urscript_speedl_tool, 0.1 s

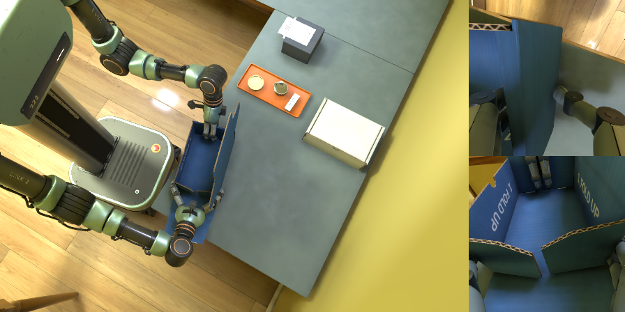R -124 1166 224, 17 47 87, 97 9 -24, 126, tips 0 -85 140, 12 75 145, -12 76 145. L -80 1172 421, -4 93 -36, 25 36 90, 16, tips 0 15 144, 12 -18 146, -12 -18 147. Base. Camera 1198, -1 96 28, 100 1 0

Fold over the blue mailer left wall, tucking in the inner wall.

speedl(in_tool([0.000, 0.000, 0.000, 0.00, 0.00, 0.00]), a=5) # right
rq_move(0) # right
set_thumb([0.000, 0.000, 0.000]) # right
set_index([0.000, 0.000, 0.000]) # right
set_middle([0.000, 0.000, 0.000]) # right
speedl(in_tool([0.003, 0.011, 0.001, 0.04, -0.01, 0.00]), a=5) # left
rq_move(255) # left
set_thumb([0.000, -0.076, -0.044]) # left
set_index([0.000, 0.062, -0.030]) # left
set_middle([0.000, 0.062, -0.030]) # left
set_base([0.000, 0.000, 0.00])
